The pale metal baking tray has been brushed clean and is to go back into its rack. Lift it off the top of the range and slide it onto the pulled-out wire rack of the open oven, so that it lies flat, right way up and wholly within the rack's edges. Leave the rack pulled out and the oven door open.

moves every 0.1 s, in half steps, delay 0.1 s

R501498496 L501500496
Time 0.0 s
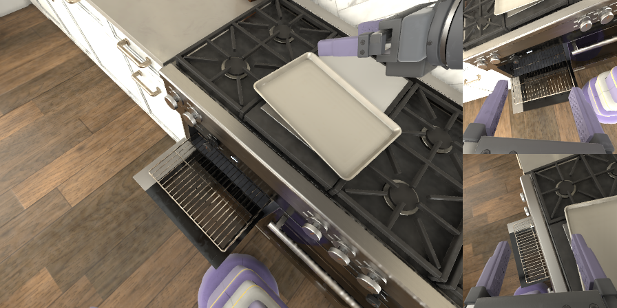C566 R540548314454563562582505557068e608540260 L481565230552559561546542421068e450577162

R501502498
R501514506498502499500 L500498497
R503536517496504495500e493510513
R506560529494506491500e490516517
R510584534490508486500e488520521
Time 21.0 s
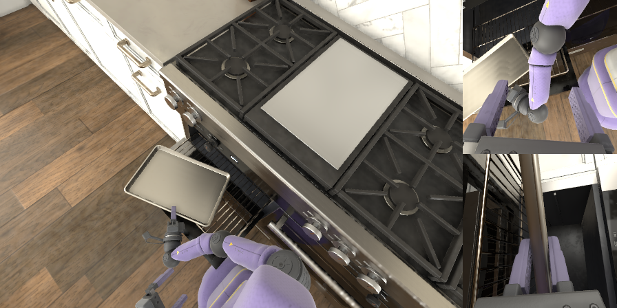C566 R460732290493516599507402516018e509693254 L479665231554559560547538420068e439675165

R564512534506526499500
R564510534506526499500
R566510535506526499500
R559512530503524500500
R552514527500520503500
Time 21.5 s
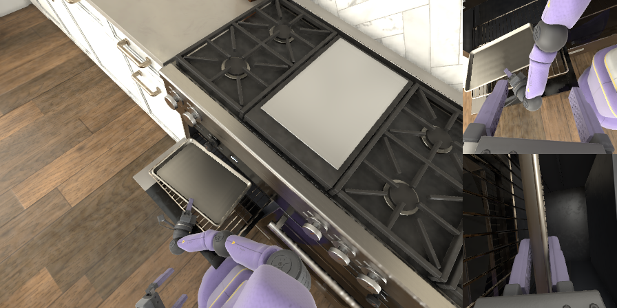C566 R477738300520516597512402514018e512695255 L479665231554559560547538420068e439675165

R539516521494512508500
R528520515491506513500
R519526511484504518500
R514526508484500518500
R511518505490500515500
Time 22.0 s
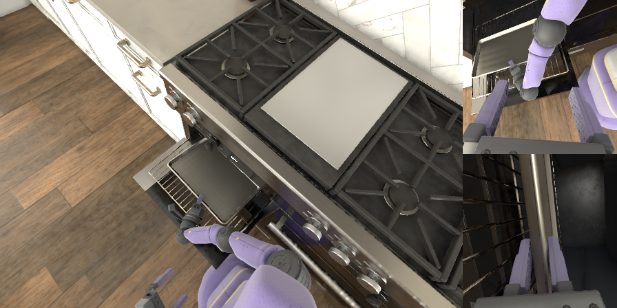C566 R486745306529527592522405521017e515696259 L479665230554559560547538420068e439675165

R508508503495500511500
R504500501
hold
hold
R503494500502500501500
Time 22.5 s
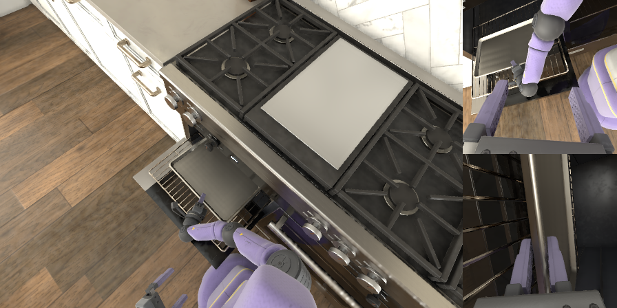C566 R487748307527536589529408528016e519696262 L479665231554559560547538420068e439675165

hold
R504496501498500499526
hold
hold
R502496497
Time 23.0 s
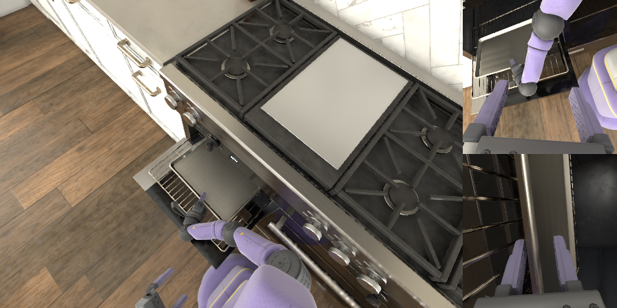C566 R487748307527537589529409529038e519696262 L479665231554559560547538420068e439675165

hold
hold
R502498497495500504500
R505500496491500509500
R505502496485500514500
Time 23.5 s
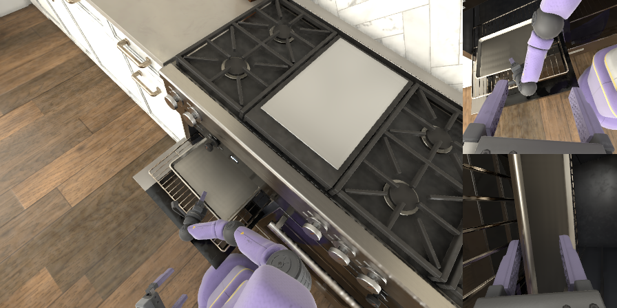C566 R487748307526538588530410530042e519696263 L479665231554559560547538420068e439675165

R508504496478500521500
R509504494473500525500
R510504493473500525500
R503502490478500521500
R494500484485500514500
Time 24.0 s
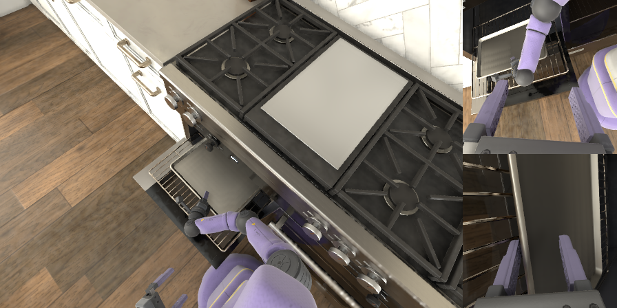C566 R488749307516560578547426548042e530696272 L479665231554559560547538420068e439675165

R485494480493500507500
R479486478
R474470474499500502526
R470446473
R466430476
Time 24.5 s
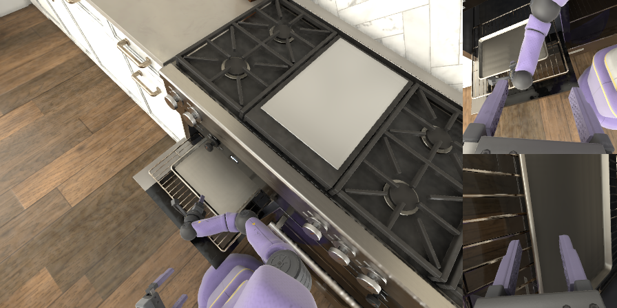C566 R482744300513565575551431552042e530696272 L479665231554559560547538420068e439675165

R466424476
R470432476
R479448485
R487466491
hold
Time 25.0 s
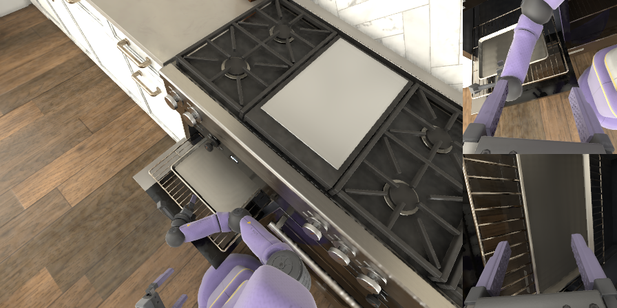C566 R474728295513565575551431552068e523691273 L479665231554559560547538420068e439675165

hold
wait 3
R503500502
R503502502
hold
hold
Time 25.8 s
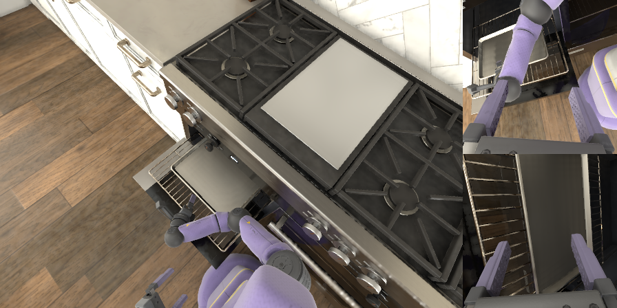C566 R474727295513565575551431552068e523691273 L479665231554559560547538420068e439675165

hold
hold
hold
hold
hold
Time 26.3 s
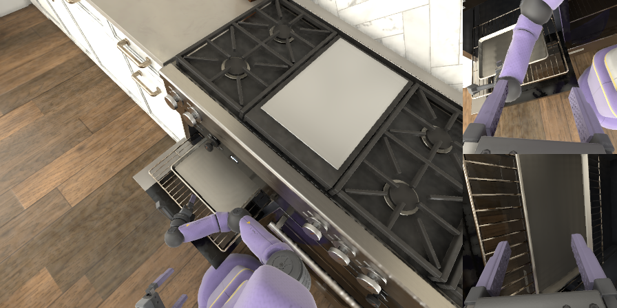C566 R474727295513565575551431552068e523691273 L479665231554559560547538420068e439675165

hold
hold
hold
hold
hold
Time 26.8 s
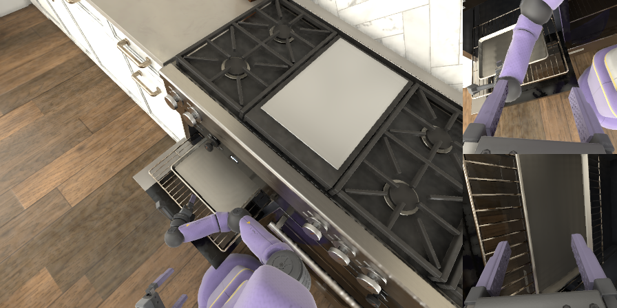C566 R474727295513565575551431552068e523691273 L479665231554559560547538420068e439675165

done
